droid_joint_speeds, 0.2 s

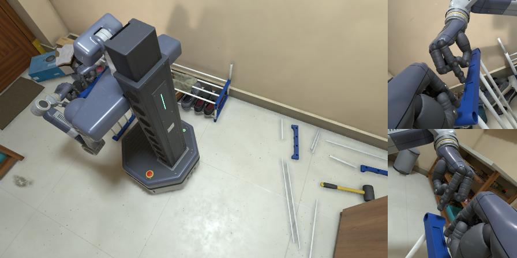R joints 34 38 -51 106 75 -74 -28, 433 15 604, 5 45 -89, 30 85 44, 0, tips 21 44 80, 18 48 125, 6 44 74, -10 40 67, -22 38 60. L joints 21 25 -11 111 69 -100 -38, 427 86 606, 10 -44 -89, -38 81 -44, 0, tips 21 -44 81, 17 -48 125, 7 -43 74, -10 -40 66, -23 -39 60. Torso joints 171. Base. Camera -592 334 1586, 31 -37 -88, -82 -56 -5

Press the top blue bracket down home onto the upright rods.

[0.07, -0.10, -0.13, -0.03, -0.03, 0.08, -0.11, 1.00, 0.000, 0.000, 0.000, 0.000, 0.000, 0.000, 0.000, 0.000, 0.000, 0.000, 0.000, 0.000, 0.000, 0.000, 0.000, 0.00, -0.13, -0.02, -0.02, -0.05, 0.06, -0.13, 1.00, 0.000, 0.000, 0.000, 0.000, 0.000, 0.000, 0.000, 0.000, 0.000, 0.000, 0.000, 0.000, 0.000, 0.000, 0.000, 0.002, 0.000, 0.000, 0.00]
